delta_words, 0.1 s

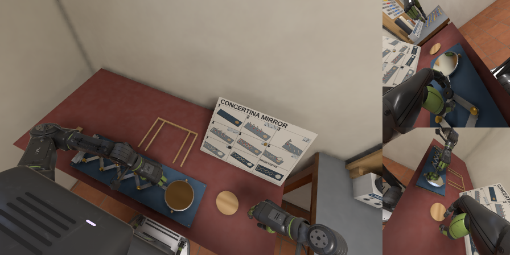R 263 677 64, 0 100 0, -72 0 69, 10, tips 15 29 125, 15 64 125, 7 43 74, -10 40 66, -21 39 59. L -118 788 224, -1 100 0, -97 -1 24, 42, tips 15 -18 124, 24 -75 126, 6 -76 125, -10 -40 66, -22 -39 59. Base. Camera 838, 5 84 54, 100 -6 0

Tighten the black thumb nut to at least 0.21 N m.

R right 0 tipaway 0 open 1t500500500i500500500m500501499r500500500l501499499 L down 1 ccw 7 open 1t501500500i500500500m500500500r500500500l500500500 B500500500
